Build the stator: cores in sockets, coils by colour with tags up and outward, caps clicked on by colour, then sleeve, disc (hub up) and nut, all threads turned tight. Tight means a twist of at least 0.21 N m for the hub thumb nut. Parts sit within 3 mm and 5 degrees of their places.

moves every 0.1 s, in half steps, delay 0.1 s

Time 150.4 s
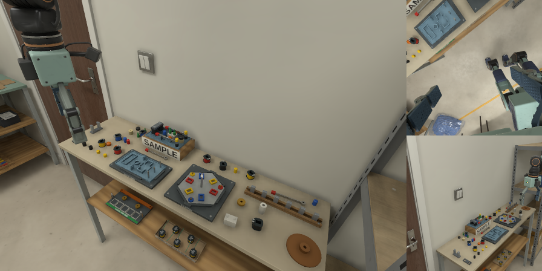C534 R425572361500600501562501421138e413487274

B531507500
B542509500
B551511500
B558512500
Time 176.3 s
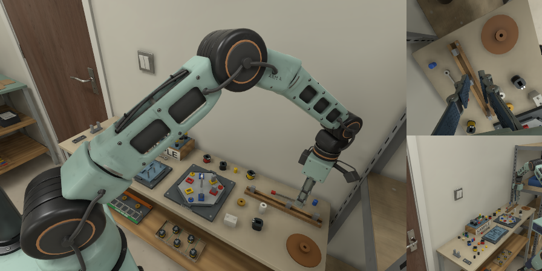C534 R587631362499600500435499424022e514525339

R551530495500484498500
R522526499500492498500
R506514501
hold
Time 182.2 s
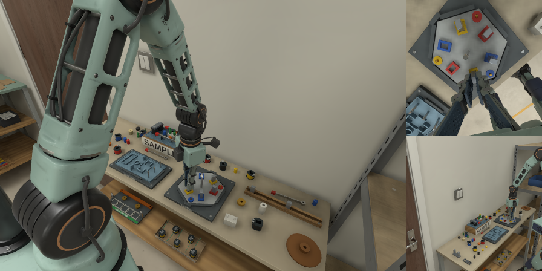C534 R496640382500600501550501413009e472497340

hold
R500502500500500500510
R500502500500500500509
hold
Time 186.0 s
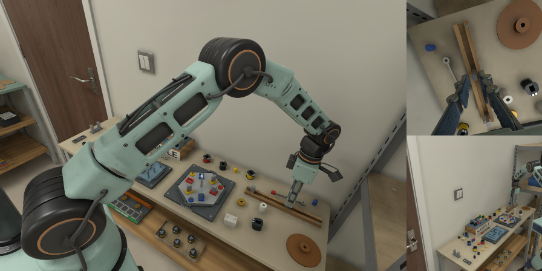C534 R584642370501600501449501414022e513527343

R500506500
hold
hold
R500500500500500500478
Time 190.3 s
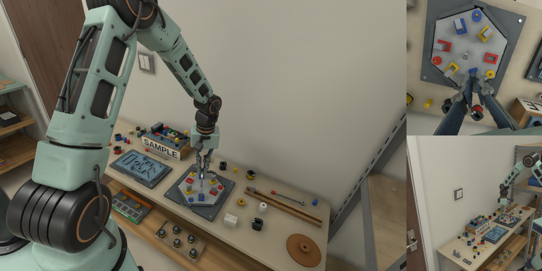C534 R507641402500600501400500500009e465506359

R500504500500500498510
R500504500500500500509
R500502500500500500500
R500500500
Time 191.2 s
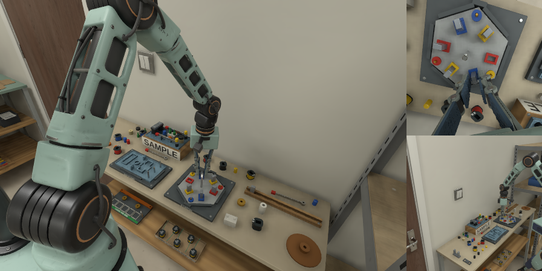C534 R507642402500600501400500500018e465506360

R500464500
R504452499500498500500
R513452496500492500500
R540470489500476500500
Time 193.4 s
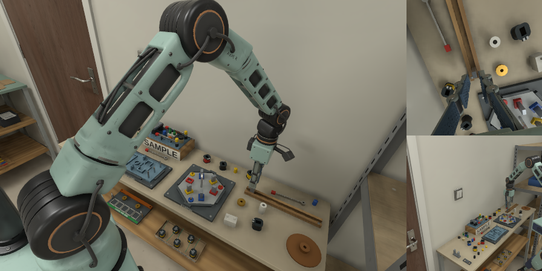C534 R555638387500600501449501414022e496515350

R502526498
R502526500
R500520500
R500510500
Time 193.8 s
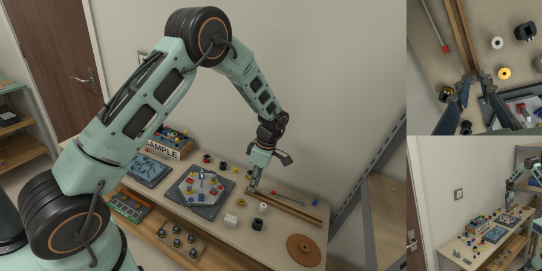C534 R555643387500600501449501414022e498517351

hold
hold
R500500500500500500478
hold
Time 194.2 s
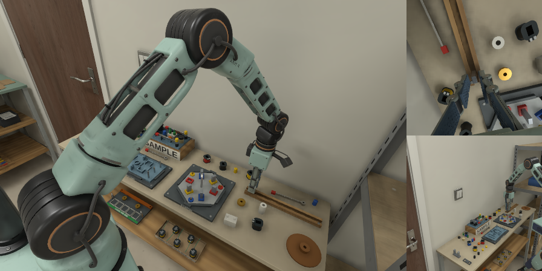C534 R555644387500600501449501414022e498518351

hold
hold
hold
hold
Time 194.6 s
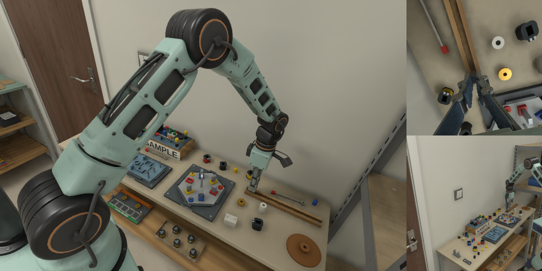C534 R555644387500600501449501414009e498518351

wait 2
R498482500
R494460501
R473426505e463456475
R447402507
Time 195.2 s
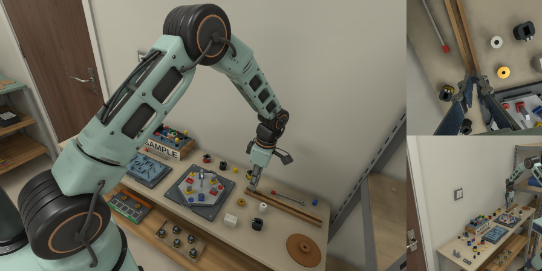C534 R555640387500600501449501414009e497515350

R412400513
R385418519
R370452519
R366480519
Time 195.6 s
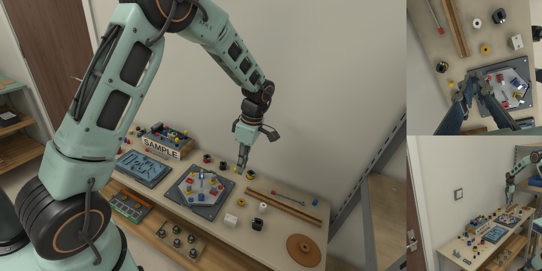C534 R537621389501600501449502414009e481501343

R366502521
R370514519
R389536516
R414556513
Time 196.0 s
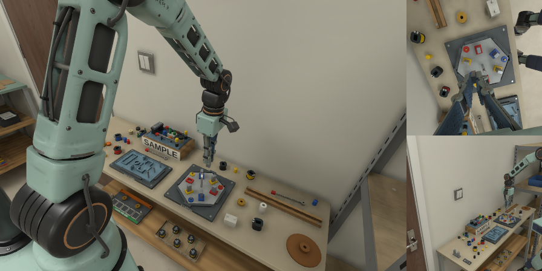C534 R509620393500600501449501414009e467495338

R451568508
R479566503
R494554501
R498534500
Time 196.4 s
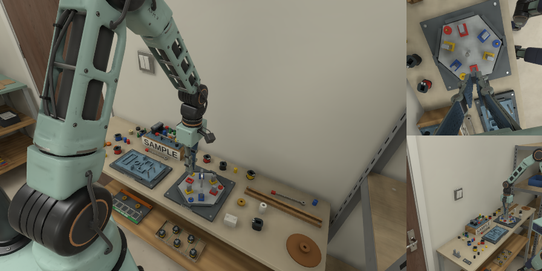C534 R496631395500600500449500414009e466498345

R500514498
R500504498
hold
hold
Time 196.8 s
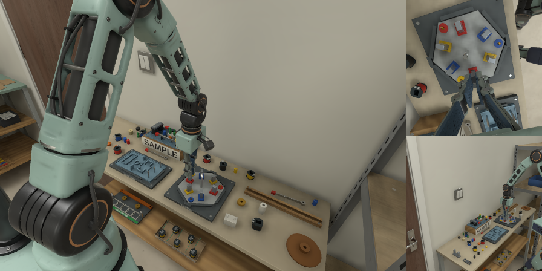C534 R496638395499600501449501414009e467499348

hold
R502504502
R502508502500500498500
R500508502
R498508500
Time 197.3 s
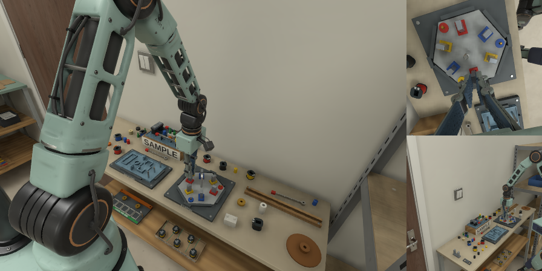C534 R496639396500600501449501414009e467500349

R500508500
R500508500
R500506500
R500506500
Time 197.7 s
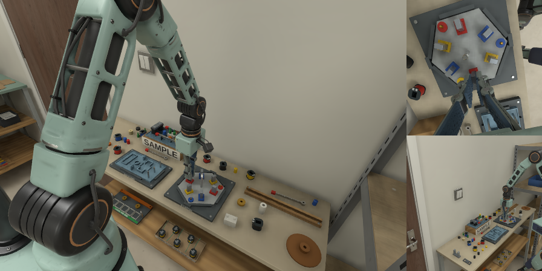C534 R496641396500600501449501414009e468501350

R500506500
R500504500500500500510
R500504500500500500509
hold
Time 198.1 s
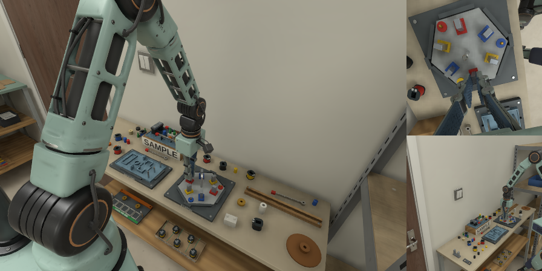C534 R496641396500600501449501414015e468501350

hold
hold
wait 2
R500484500
R500464500
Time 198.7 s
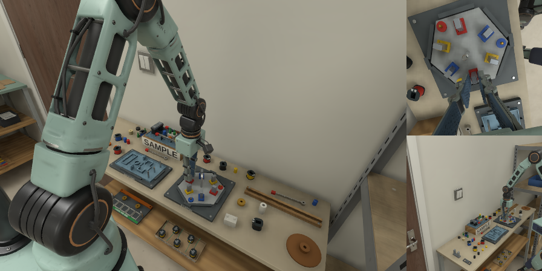C534 R496642396500600501449501414018e468501350

R498452502500496500500
R489450507500492500500
R465468520500476500500
R437488534500456500524
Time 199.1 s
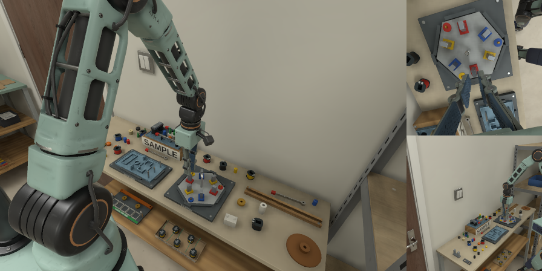C534 R495632396500600501452501412018e465497345

R411500549498436500500
R391502560498422500500
R383500563500416500500
R378500565500414500500
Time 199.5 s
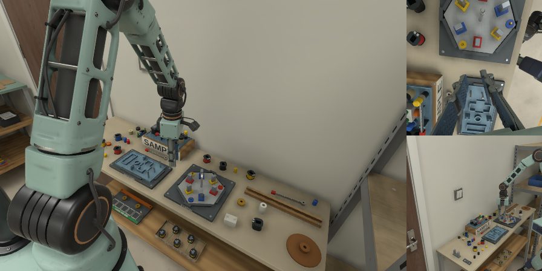C534 R480631404500600501487501401029e460497347

R381500563500416500500
R380502565500414502500
R382502565502414502500
R380502565502414502500
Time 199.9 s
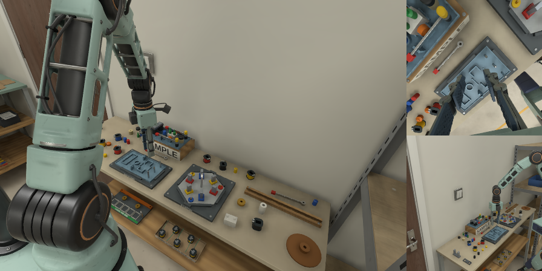C534 R450631420501600500556500417042e454502355

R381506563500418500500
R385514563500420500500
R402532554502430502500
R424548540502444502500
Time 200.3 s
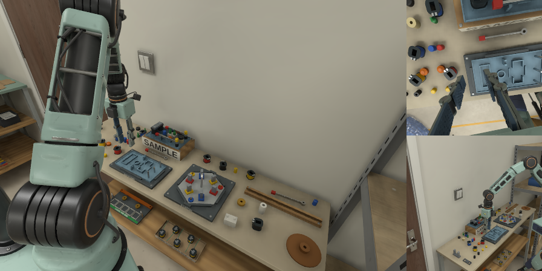C534 R424632434501600500594499467042e448511367

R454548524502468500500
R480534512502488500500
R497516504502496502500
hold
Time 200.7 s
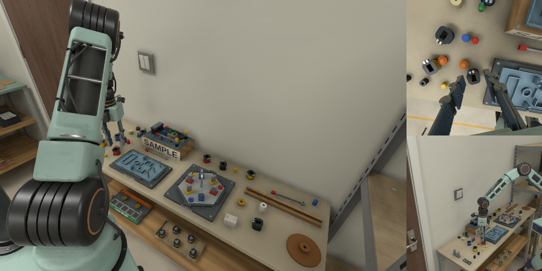C534 R412641440500600500600500494042e444520375

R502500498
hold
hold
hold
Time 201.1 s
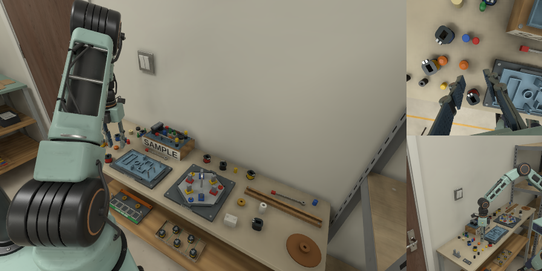C534 R413642440500600501600500495042e445520376

R500490500500500500495
R499480496500498500500
R491484479500490500500
R483494459500482500500
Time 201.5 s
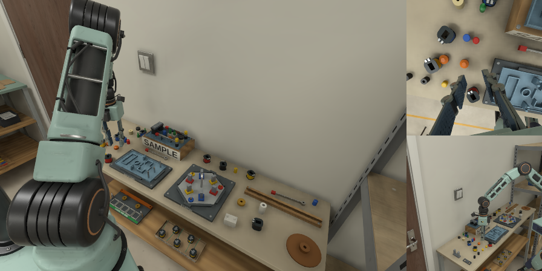C534 R413640439500600501600501495037e445519374

R475500446500474498500e500478482
R473504444500472498500
R483512461500482500500
R492518481498492500500
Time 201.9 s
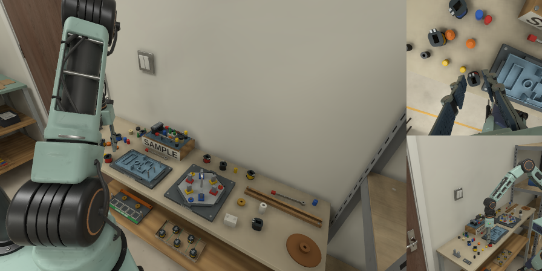C534 R408639429500600502599499513037e445514371

R499512494
hold
R500500500
hold
hold
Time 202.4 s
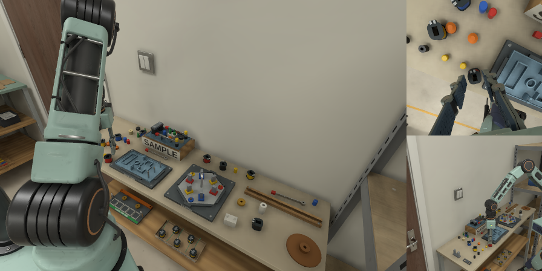C534 R407642426500600501599499516037e444515371

R500506500
R500510500
R500512500
R500512500
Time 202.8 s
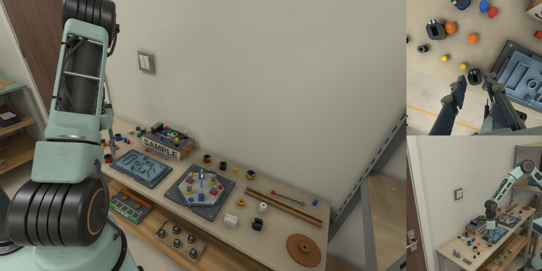C534 R407643426500600501599499516037e444515371

R500512500
R500510500
R500510500
R500512500
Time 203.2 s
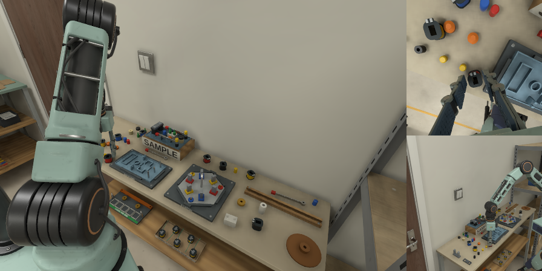C534 R407646426500600501599499516037e443516372

hold
R500504500
hold
R500500500
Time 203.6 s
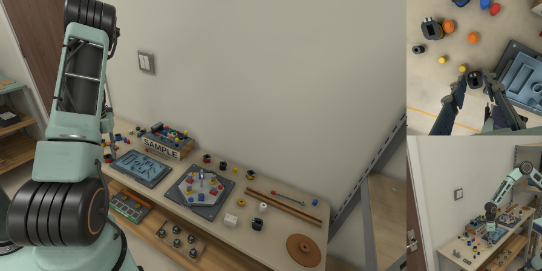C534 R407647426500600501599499516037e443517373

R500500500500500502487
hold
R500500500500500500500
hold
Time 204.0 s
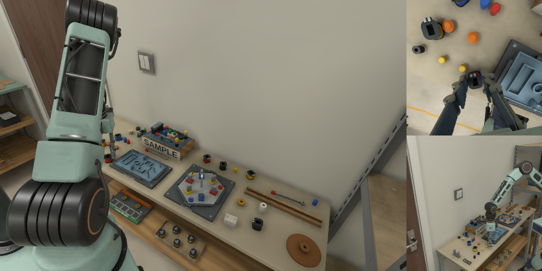C534 R407647426500600501599500516029e444517373

hold
hold
R502482500500500500493
R506462499500498500504
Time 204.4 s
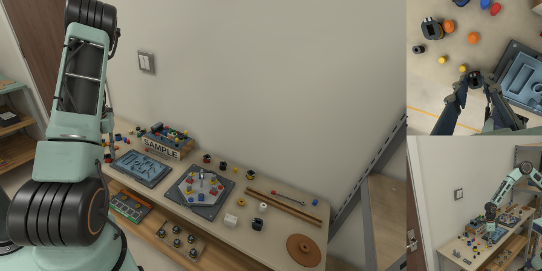C534 R407647426500600501599500516029e443517373

R525436491500494500500
R549420482500486500500
R581426470500476500500
R608448462498470500500
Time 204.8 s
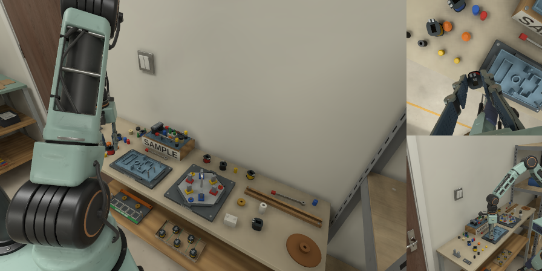C534 R415632424500600502597500524029e448509366

R621474457498466500500
R625492456498464500500
R627500454498462500500
R629500456498462500500
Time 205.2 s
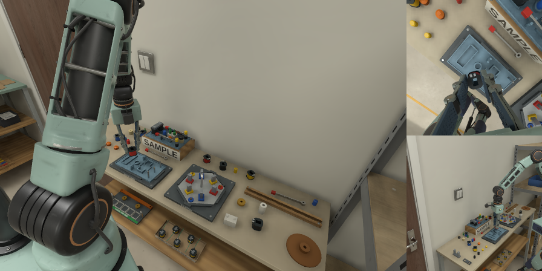C534 R438627416500600502589500545029e462501352

R627500456498464498500
R627500456500462498500
R627500454500462500500
R625500456498464500500
